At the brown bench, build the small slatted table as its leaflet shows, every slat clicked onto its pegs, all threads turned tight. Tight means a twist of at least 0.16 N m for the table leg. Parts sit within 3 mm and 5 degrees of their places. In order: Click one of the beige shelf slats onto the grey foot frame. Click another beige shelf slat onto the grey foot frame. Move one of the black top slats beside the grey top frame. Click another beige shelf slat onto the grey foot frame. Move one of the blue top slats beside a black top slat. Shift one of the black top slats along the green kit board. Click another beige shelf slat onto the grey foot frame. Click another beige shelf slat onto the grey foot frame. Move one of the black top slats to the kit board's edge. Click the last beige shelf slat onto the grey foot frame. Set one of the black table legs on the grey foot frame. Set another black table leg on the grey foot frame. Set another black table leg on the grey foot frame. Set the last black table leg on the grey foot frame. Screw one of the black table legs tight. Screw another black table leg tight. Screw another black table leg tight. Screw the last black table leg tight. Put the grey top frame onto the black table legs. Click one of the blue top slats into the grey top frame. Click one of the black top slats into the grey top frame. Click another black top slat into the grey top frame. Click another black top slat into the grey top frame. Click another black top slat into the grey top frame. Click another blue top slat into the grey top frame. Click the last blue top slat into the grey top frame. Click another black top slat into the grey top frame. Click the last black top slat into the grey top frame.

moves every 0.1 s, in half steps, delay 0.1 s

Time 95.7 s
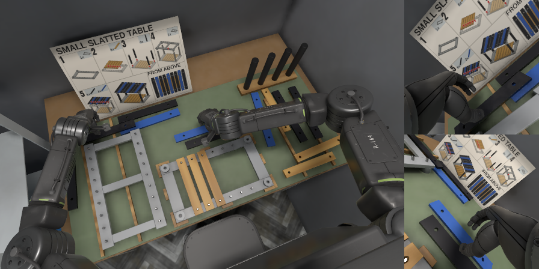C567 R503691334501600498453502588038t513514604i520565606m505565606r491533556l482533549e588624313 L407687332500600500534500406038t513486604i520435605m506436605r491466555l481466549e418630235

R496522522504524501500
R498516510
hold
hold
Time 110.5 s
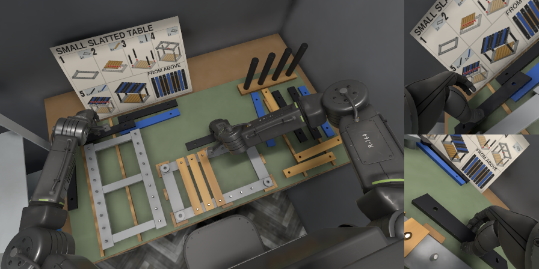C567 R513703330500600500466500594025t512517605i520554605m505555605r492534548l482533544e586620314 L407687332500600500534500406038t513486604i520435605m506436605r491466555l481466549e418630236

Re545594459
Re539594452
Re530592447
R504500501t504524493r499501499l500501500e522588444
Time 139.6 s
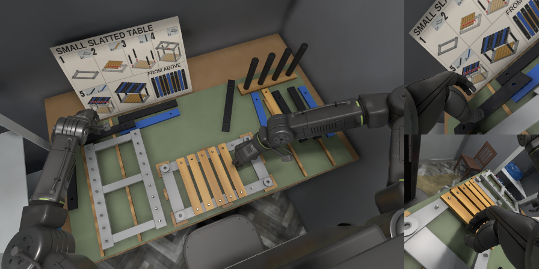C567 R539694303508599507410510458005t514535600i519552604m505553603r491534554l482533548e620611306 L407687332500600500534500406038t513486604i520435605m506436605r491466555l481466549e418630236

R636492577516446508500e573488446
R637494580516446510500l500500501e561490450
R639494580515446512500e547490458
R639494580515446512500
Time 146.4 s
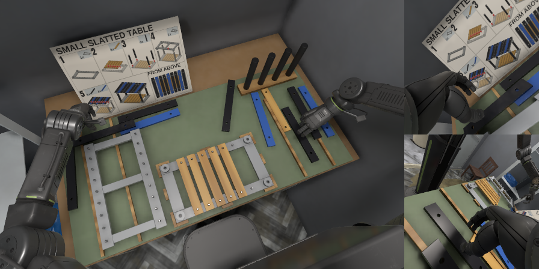C567 R595691331500600504412502453034t512516605i520563605m505563605r491534555l482533550e640603289 L407677332500600500534500406038t513486604i520435605m506436605r491466555l481466549e418619236

R495520509
hold
hold
hold
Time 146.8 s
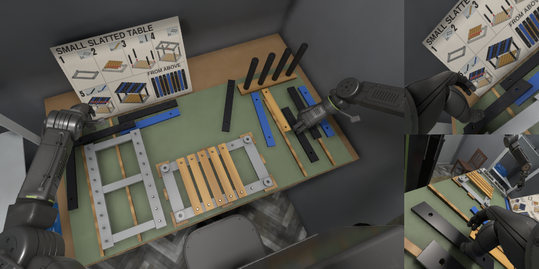C567 R594695333500600499406500465034t512516605i520563605m505563605r491534555l482533550e637604291 L407677332500600500534500406038t513486604i520435605m506436605r491466555l481466549e418619236

hold
hold
R499518496502502501500
R501538492503504499500
R501552492
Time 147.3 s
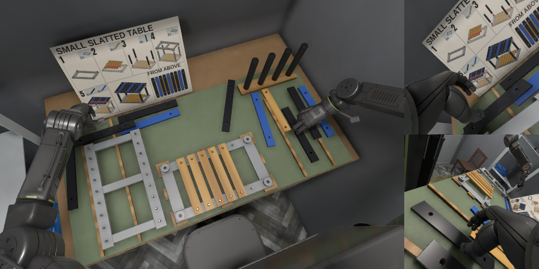C567 R594696333500600500406500465034t512516605i520563605m505563605r491534555l482533550e637604291 L407677332500600500534500406038t513486604i520435605m506436605r491466555l481466549e418619236

R501548492
R499532496
R499516496
hold
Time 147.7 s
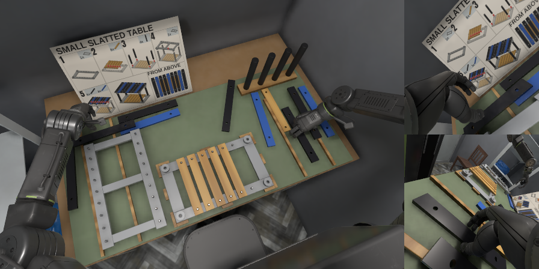C567 R594703332500600500406500467034t512516605i520563605m505563605r491534555l482533550e635608293 L407677332500600500534500406038t513486604i520435605m506436605r491466555l481466549e418619236

R499502497
R497502497
hold
Rt501500500i500501500
hold
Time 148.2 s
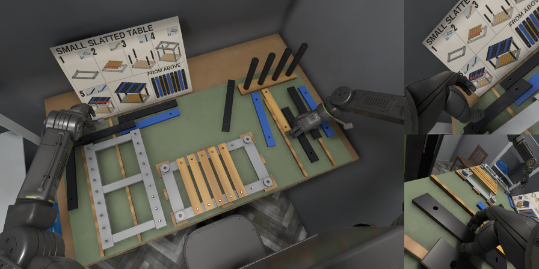C567 R594704332500600501406500467034t512515605i520562605m505562605r491534555l482533550e634609293 L407677332500600500534500406038t513486604i520435605m506436605r491466555l481466549e418619236

Rt501501500i500502500
Rm501502500
hold
R501500498t501502500i500502501
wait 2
Rt500506500i500495500m499496500
Ri500494500m499495500
Rt500501500i500494500
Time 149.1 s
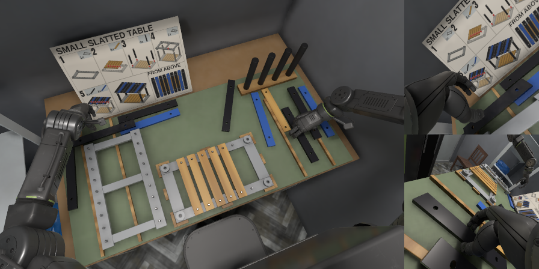C567 R594703332500600500406500467033t513517605i520562606m506563605r491534555l482533550e634609293 L407677332500600500534500406038t513486604i520435605m506436605r491466555l481466549e418619236

Ri500493499
Rt500498500i500492499m500501500
Ri500492499
Rt500506499i499496499m500498500
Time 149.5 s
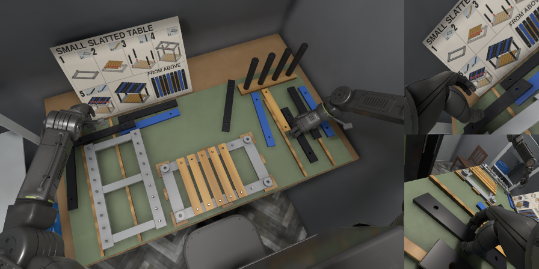C567 R593703332500600500406500467029t513517605i520558606m505560605r491534555l482533550e634609293 L407677332500600500534500406038t513486604i520435605m506436605r491466555l481466549e418619236

Rt501516497i499493498m500493498r500500498l500500498
R503502499t502523494i498489497m500490497
Rt502521494i498487497m500491497r500500497l501500498
Rt502521494i498486496m500489497l501501498
Rr500500498
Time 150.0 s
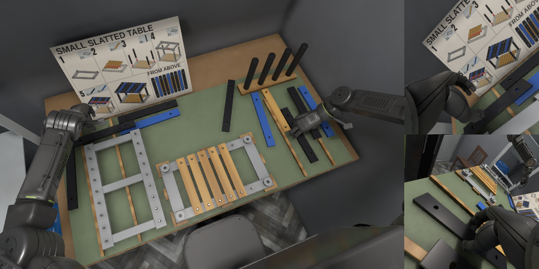C567 R594703332500600500406500467025t513521604i520558606m505558605r491534553l482533548e634609293 L407677332500600500534500406038t513486604i520435605m506436605r491466555l481466549e418619236

Rr500500498l500500498
Rm499490496r500500498l500500498
hold
Rt502521493r500500498l500501498
R503498499
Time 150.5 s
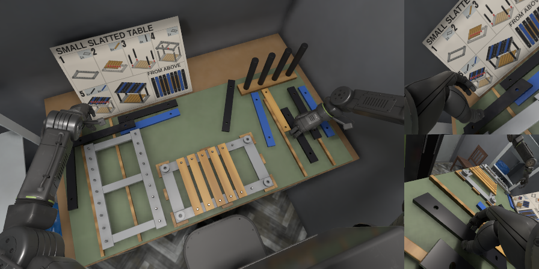C567 R594703332500600500406500467025t513520605i520558606m505558605r492534550l482534545e634609293 L407677332500600500534500406038t513486604i520435605m506436605r491466555l481466549e418619236

R503482497500496500500
R503464492500490500500r500501499
R504456484500474500500 L501498498
R502460471500458500500
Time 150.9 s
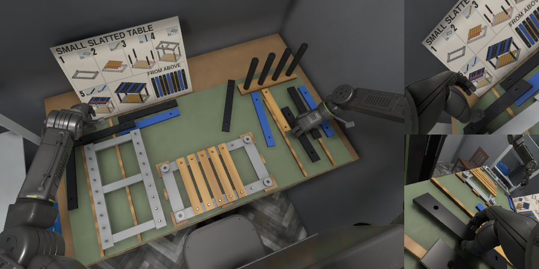C567 R594701331500600500407500464025t513520604i520557606m505558605r492534548l482535543e635608292 L407677332500600500534500406038t513486604i520435605m506436605r491466555l481466549e418619236

R504474461500440500500e494488511
R506484455500428500500r500501499l500500499e488490515
R505492451500422500500
R508494450500418500500
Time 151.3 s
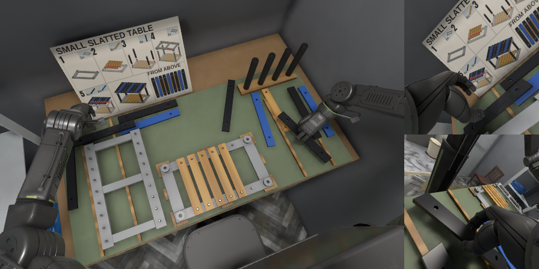C567 R595696326500600501424500435025t513520604i520557606m505558605r492535548l482535543e636605292 L407677332500600500534500406038t513486604i520435605m506436605r491466555l481466549e418619236

R506494447500418500500
R506494447501418498500
R506494447499418497500e486492516
R506496449499418497500
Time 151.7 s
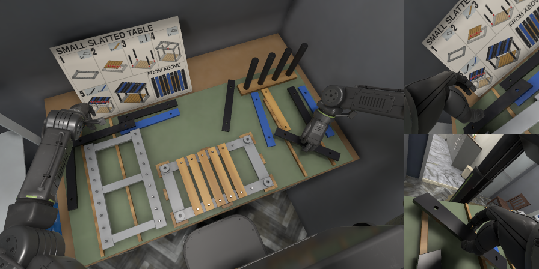C567 R596696317500600501462501408025t513520604i520557606m505558605r492535547l482535543e635604293 L407677332500600500534500406038t513486604i520435605m506436605r491466555l481466549e418619236

R505496451498420499500
R505498451500422500500
R506504455500430500500
R505510462500442500500
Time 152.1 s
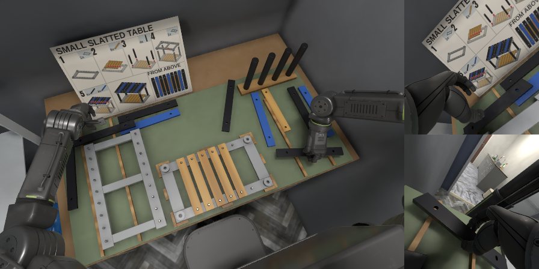C567 R597695309500600501507501400025t513520604i520557606m505558605r492535547l482535543e633603295 L407677332500600500534500406038t513486604i520435605m506436605r491466555l481466549e418619236

R504522472498458499500
R502528482500472500500
R502524490500484500500
hold
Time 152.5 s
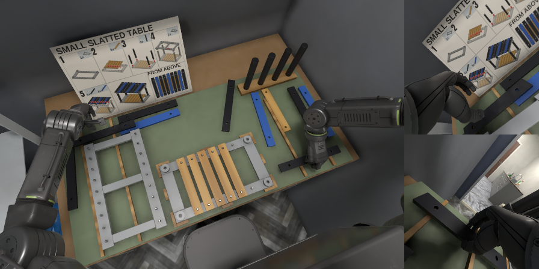C567 R598699305500600501531501405025t513520604i520557606m505558605r492535547l482535543e632604296 L407677332500600500534500406038t513486604i520435605m506436605r491466555l481466549e418619236

hold
hold
hold
R501500498t501511498i499494499m500495499
R501502498t500499500i500499500m500499500
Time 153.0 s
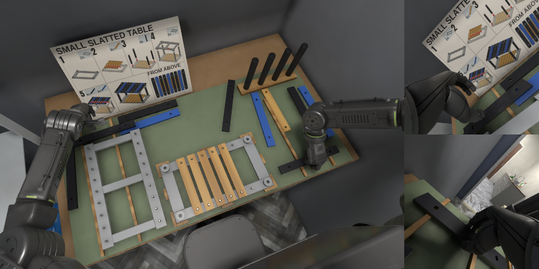C567 R598700305500600501532501405025t513520604i520557606m505558605r492535547l482535543e631605297 L407677332500600500534500406038t513486604i520435605m506436605r491466555l481466549e418619236

Ri500501500m500501500
R499494497t500499500i500502500m500502500
R497474501500502500500t500499500i500503500m500503500
R497456509501506503500t500498500i500503500m500503500
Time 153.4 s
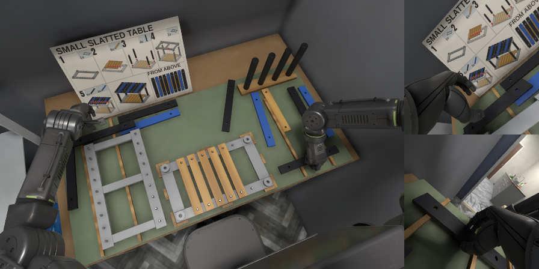C567 R597700305500600501532501405029t513517605i520559606m505560605r492535547l482535543e631605297 L407677332500600500534500406038t513486604i520435605m506436605r491466555l481466549e418619236

R487452536502524511500t500497500i500504500r500500501l500500501
R476462566503542520500t500498500m500502500r500500503l500499503e501482503
R468476595504558529500r500499503l501498503e493492508
R462486612509566533500i500500499r500499505l501499504
